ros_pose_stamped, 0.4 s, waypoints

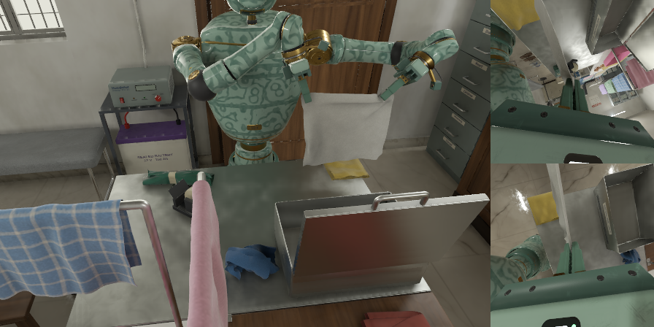R 402 151 324, 18 31 -93, 98 1 19, 2. L 403 386 321, 25 -75 -61, 86 -12 50, 2. Base. Camera 1332 -43 769, -81 0 -59, 2 100 -3
right_pose: {position: {x: 0.4025, y: 0.1515, z: 0.3235}, orientation: {x: -0.681, y: -0.710, z: -0.176, w: 0.045}}
right_gripper: {position: 0.0020}
left_pose: {position: {x: 0.4029, y: 0.3860, z: 0.3210}, orientation: {x: 0.738, y: 0.511, z: -0.121, w: 0.425}}
left_gripper: {position: 0.0021}
base: {forward: 0.0000, left: 0.0000, turn_left: 0.000}

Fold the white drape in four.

right_pose: {position: {x: 0.4014, y: 0.1529, z: 0.3227}, orientation: {x: -0.682, y: -0.708, z: -0.176, w: 0.046}}
right_gripper: {position: 0.0030}
left_pose: {position: {x: 0.4023, y: 0.3890, z: 0.3202}, orientation: {x: 0.741, y: 0.511, z: -0.122, w: 0.419}}
left_gripper: {position: 0.0030}
base: {forward: 0.0000, left: -0.0001, turn_left: 0.000}
